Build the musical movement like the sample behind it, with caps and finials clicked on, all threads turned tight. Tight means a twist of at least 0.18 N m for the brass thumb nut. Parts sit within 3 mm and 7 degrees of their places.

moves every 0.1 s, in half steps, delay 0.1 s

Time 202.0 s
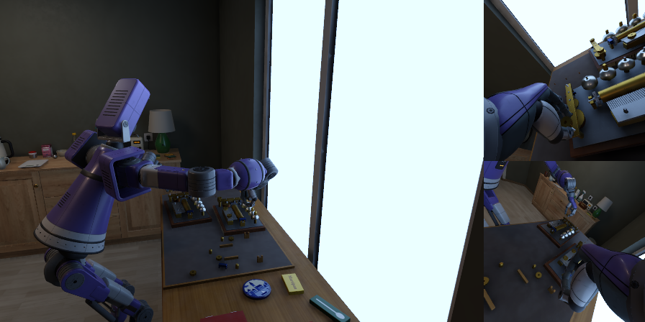C515 R506636556500600500445500583000t517540606i520551607m506543568r490541561e464587495 L396658668502600502417503444017t515472624i525440626m506439625r490457555e300613667

hold
hold
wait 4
L502502501
L502506501
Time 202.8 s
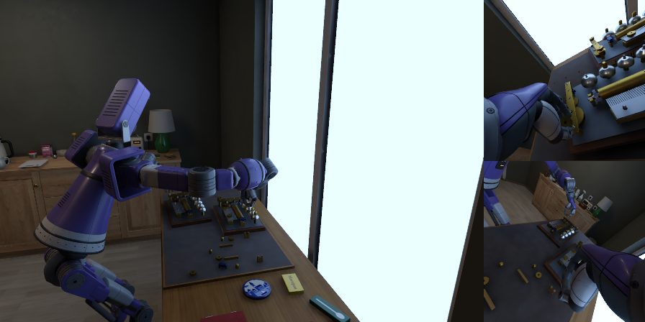C515 R506636556500600500445500583000t517540606i520551607m506543568r490541561e464587495 L395659668502600501417502444017t515472624i525440626m506439625r490457555e299613667

L503510499497500501500
L501512498
L500510500
L500508500
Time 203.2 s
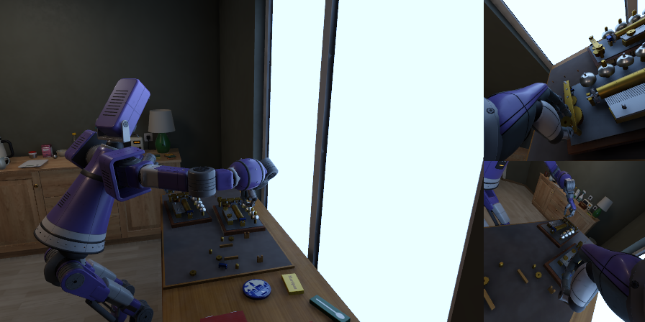C515 R506636556500600500445500583000t517540606i520551607m506543568r490541561e464587495 L396661668502600500417501444017t515472624i525440626m506439625r490457555e300614667

hold
L500500500
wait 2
L500502500
L500504500
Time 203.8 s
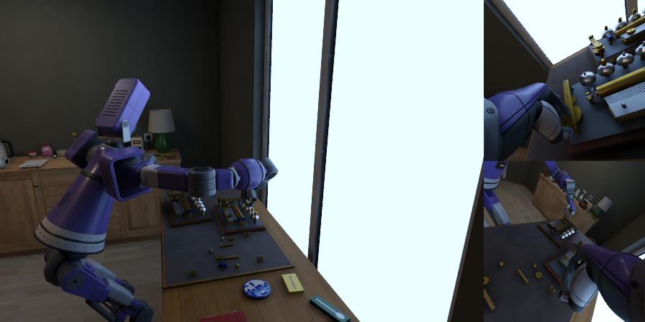C515 R506636556500600500445500583000t517540606i520551607m506543568r490541561e464587495 L396662668502600500417502444017t515472624i525440626m506439625r490457555e299614667

L500506500
L500506500
hold
hold
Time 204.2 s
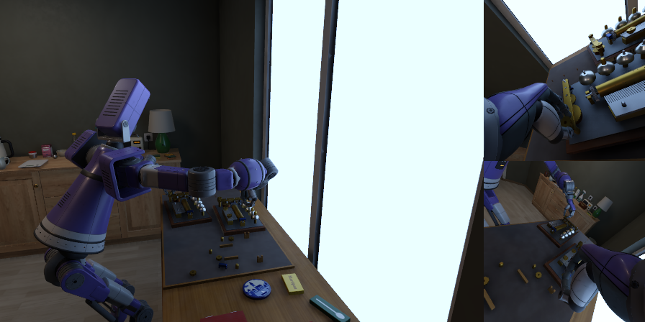C515 R506636556500600500445500583000t517540606i520551607m506543568r490541561e464587495 L396663668502600500417501444017t515472624i525440626m506439625r490457555e299614667

hold
L501502498502542501500
L499502497502582501500e478458505
L498500499500592500500
L500500500500588500500t501485496i498509497m501506498
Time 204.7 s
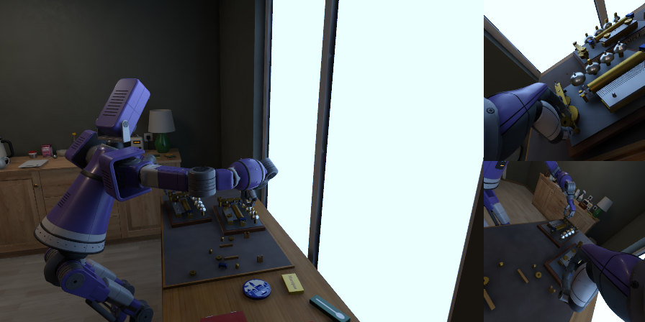C515 R506636556500600500445500583000t517540606i520551607m506543568r490541561e464587495 L396663668501600501404501471017t515472624i524440626m505439625r490457555e297610667

L500500500500586500500
L500500500502586501500
L498502499502590501500
L498502499502596501500
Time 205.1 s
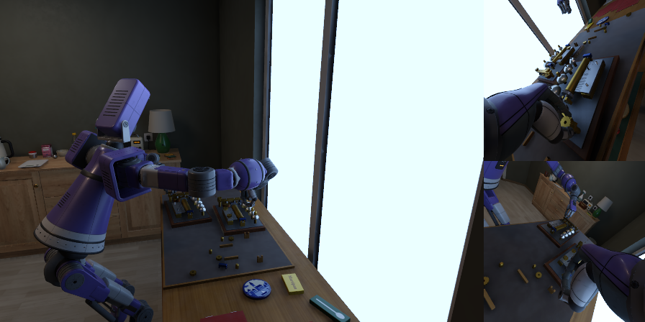C515 R506636556500600500445500583000t517540606i520551607m506543568r490541561e464587495 L396663668501600501407501536017t515472624i525440626m507439625r490457555e301609669

L498500499502602501500
L498500499502602501500e589510512
L500502500502604501500
L500502500502604501500e594490506
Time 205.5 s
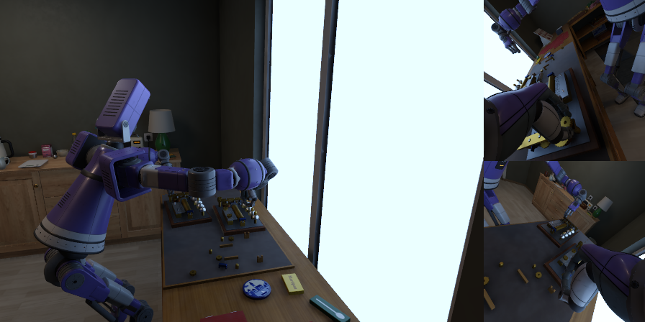C515 R506636556500600500445500583000t517540606i520551607m506543568r490541561e464587495 L395663668502600500456500590017t515472624i525440626m507439625r490457555e317613672

L498500499502602501500t500486496m499505498
L498500499504604502500e582482498
L500502500504604502500e575460499
L500502500504604500500e567438502
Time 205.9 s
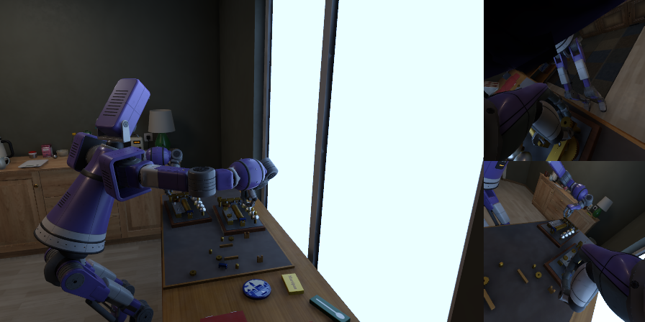C515 R506637556500600500445500583000t517540606i520551607m506543568r490541561e464587495 L395663668502600500532500595017t515472624i524441626m506439625r490457555e336610672

L500500500504602500500e557432500
L500500500504604502500e550434497
L500502500502592501500t500484496m500505498e537452495
L500502500502550501500
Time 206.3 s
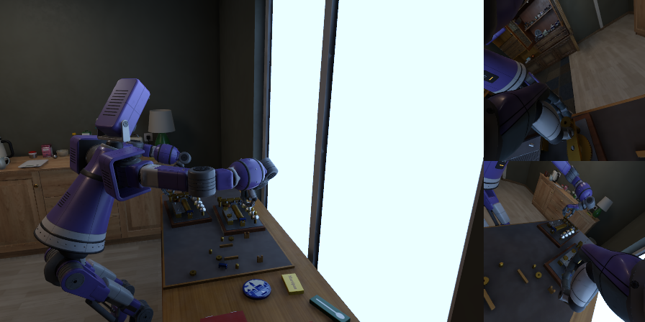C515 R506636556500600500445500583000t517540606i520551607m506543568r490541561e464586495 L395663668502600500589498545017t515472624i524440626m506439625r490457555e349597672

L500500500503516499500
hold
Lt500486496i498508497
L501502498500500500500t500491498i499505499m500503499
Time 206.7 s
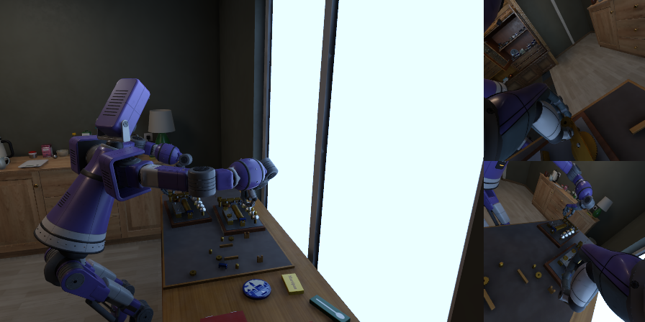C515 R506636556500600500445500583000t517540606i520551607m506543568r490541561e464586495 L395663668502600501597498524017t515472625i524440626m506439625r490457555e351594672

Lt500498500i500501500m500501500
L500500500500498500500t500501500i500499500m500499500
L500502500500496500500t500501500m500499500
L500502500500492500500t500502500i500498500m500498500
L500500500500486500500t500502500i500497500m500497500
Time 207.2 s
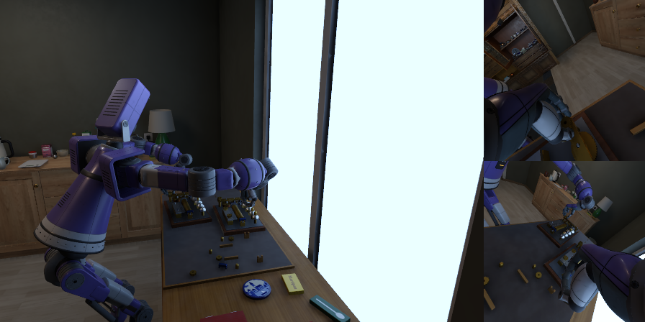C515 R506636556500600500445500583000t517540606i520551607m506543568r490541561e464586495 L395663668501600501596499526021t515474625i525439626m506438626r490457555e351594672

L500500500498472499500t500506500i500491500m500493500r500501503
L500500500498440499500t500503500r500502506
L500500500498412499500t500500499i499495500r500503507e470508508
L500500500498402499500r500502506
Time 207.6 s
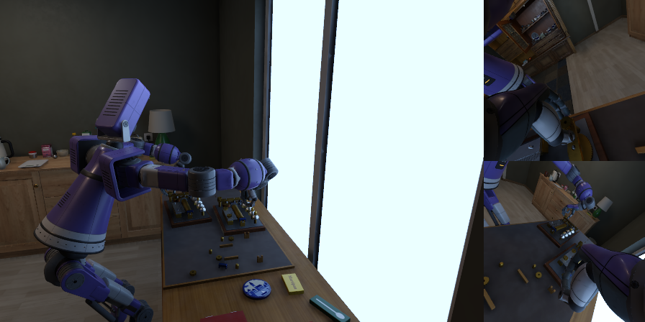C515 R506636556500600500445500583000t517540606i520551607m506543568r490541561e464586495 L395663668502600501582498557032t515478625i525431626m506431626r490459560e349596672

L499500502498400499500t500498500r500500505
L499500502498400499500i500501499e432504513
L500500500498398499500
L500498500499400497500r500500501
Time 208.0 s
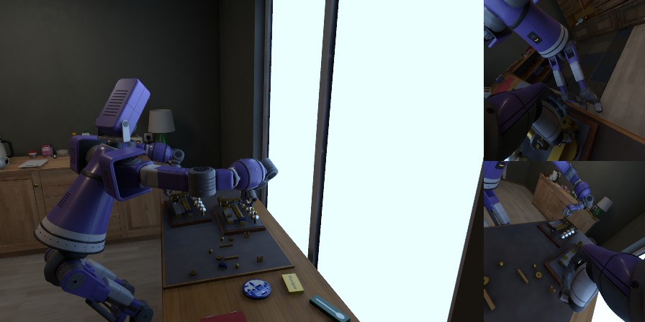C515 R506637556500600500445500583000t517540606i520551607m506543568r490541561e464586495 L395663668501600501519499598030t515476625i524431626m506431626r490459565e337597675

L500498500499402497500e409494502
L500500500498400499500
L500500500496400498500
L498500499499398497500e415488487
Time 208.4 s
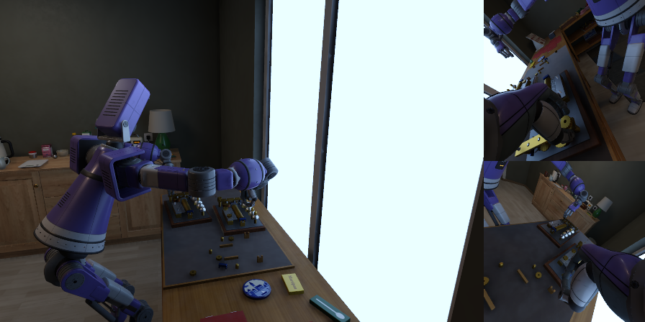C515 R506636556500600500445500583000t517540606i520551607m506543568r490541561e464586495 L395663668500600501447500585030t515476625i524431625m506431626r490460566e319597675

L498500499499404497500
L501500498499416497500
L501500498499430497500
L501498498498434499500
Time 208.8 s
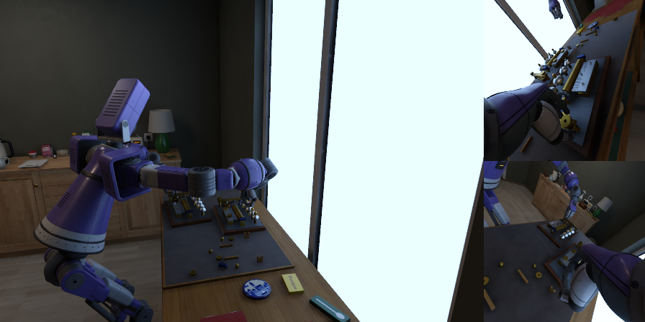C515 R506636556500600500445500583000t517540606i520551607m506543568r490541561e464587495 L395663668501600501405501532030t515476625i524431625m506431626r490460566e303594672

L500498496498434499500
L502500496498432499500e487516494
L501500498498428499500t500495500i500503501m501504500e492534494
L501500503500414500500t500494500i500504501m501506500
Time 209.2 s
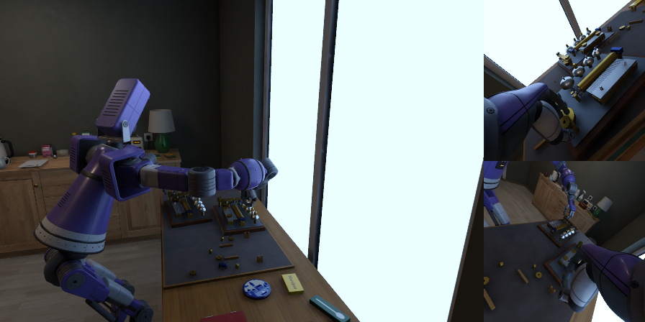C515 R506636556500600500445500583000t517540606i520551607m506543568r490541561e464587495 L395663668501600500402501482030t515476625i524431625m506431626r490460566e299595671

L503498503501416498500t500494500i500505500e527536504
L503498503502450496500m500501499
Lt500494499i499504499m499503499r500500499
L500500500500502500500t501489497i499505499m499505498r500500497
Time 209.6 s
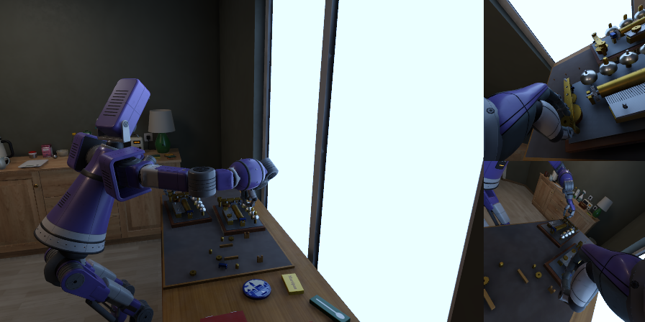C515 R506636556500600500445500583000t517540606i520551607m506543568r490541561e464587495 L395663668502600501420502441021t515472625i524436625m507435625r490460566e302602671

L500500500499508502500t502485495i499507498m499507498
L502500501500514500500r500500497
L502500501500526500500t501485496i499508498m500507498r500500497
L500500500502552501500
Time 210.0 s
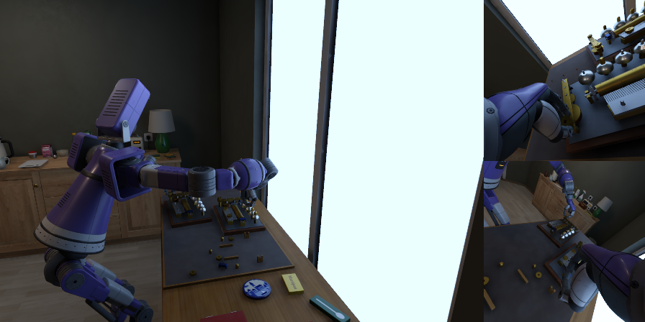C515 R506636556500600500445500583000t517540606i520551607m506543568r490541561e464587495 L395663668502600500415502447018t516470624i524437625m506437625r490460563e301601671

L500500500502572501500t500485496r500500497
L500502500500576500500r500500497
L500500500500574500500
Ri500497499 L499500502502574501500r500499497
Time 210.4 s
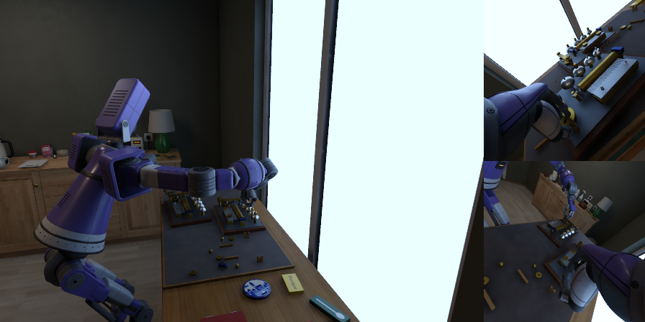C515 R506636556500600500445500583000t517540606i520551607m506543568r490541561e464587495 L395663668501600500400501496018t515470625i524438626m506437625r490459559e298598670

L501502503502576501500
Ri500498499 L502502501502582501500
L500500500502586501500r500499499e555510514
L500500500502596501500
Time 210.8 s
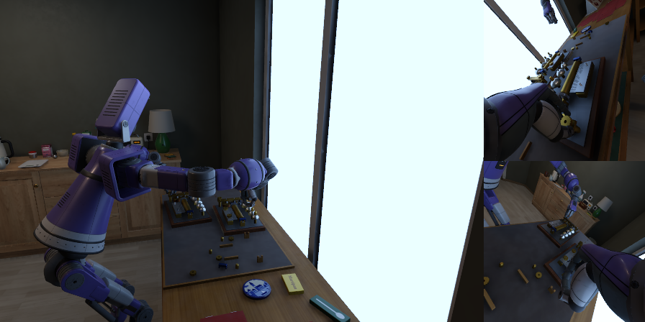C515 R506636555500600500445500583000t517539606i519551608m506543568r490541561e464587495 L395663668502600501414501552017t516470625i524438626m506437625r490458557e303599672

L500502500502606501500
L501502498501610503500e599510510
L501500498503614503500
L501500498503612503500e604498499
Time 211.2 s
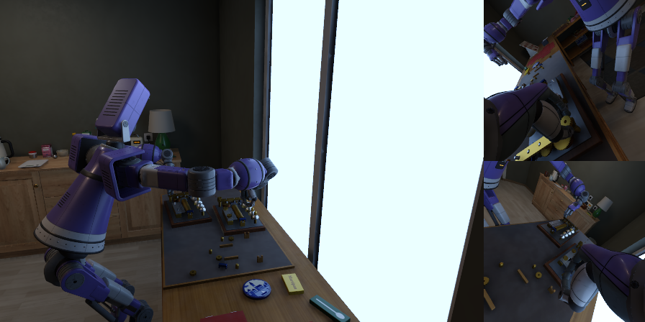C515 R506636556500600500445500583000t517539606i519551608m506543568r490541561e464586495 L395663668503600500476500597018t516470625i524437626m506437625r490458556e320601675

L501502498503612503500e597488494
L500500500504610502500t498485495r500499500
L500500500504612502500
L501500498505612503500e563484487
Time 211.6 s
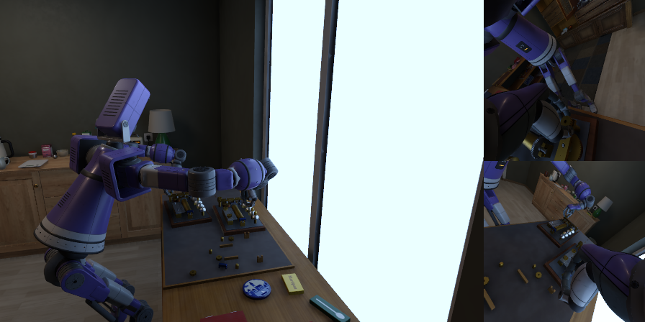C515 R506636556500600500445500583000t517539606i519551608m506543568r490541561e464587495 L395663668503600500555499584017t516470625i524437626m506437625r490457556e340600674

L501500498505608503500e555460490
L501500498503570503500
hold
Ri501499499 L500500500502506501500
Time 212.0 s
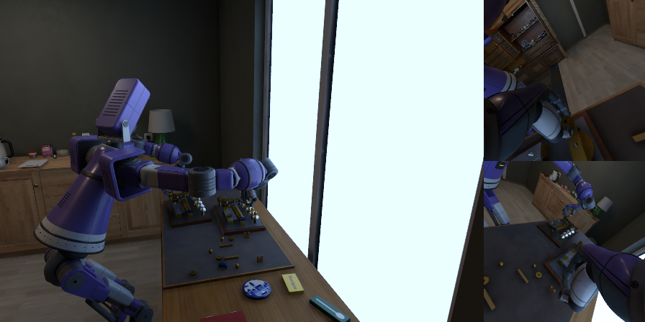C515 R506636556500600500445500583000t517539606i519551608m506543568r490541561e464586495 L395663668502600500593498536017t515470624i524437626m506437625r490457556e350595672

hold
Rt500501499 Lt499488497i499506498m500505498
Lt500496499i500502499m500502499
L500500500500498500500t500501500i500499500m500499500
L500500500500496500500t500501500i500499500m500499500
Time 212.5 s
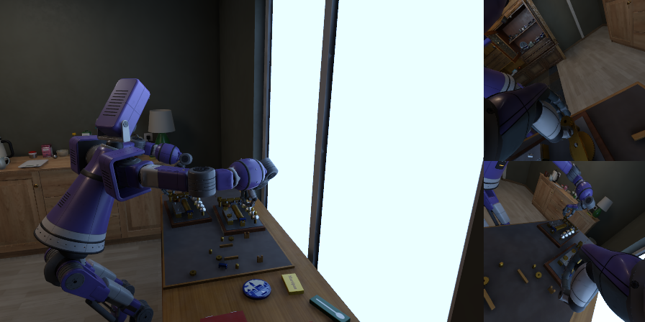C515 R506636556500600500445500583000t517539606i520551607m506543568r490541561e464586495 L395663668502600500593498536018t515470625i524437625m506437625r490457556e350595672

L500500500500494500500t500502500i500498500m500498500
Ri500498499 L500500500500490500500t500502500i500498500m500498500
L500500500500480500500t500505500i500494500m500495500r500501501e495496502
L498500499500446500500t500504500i499495500m500496500r500502505
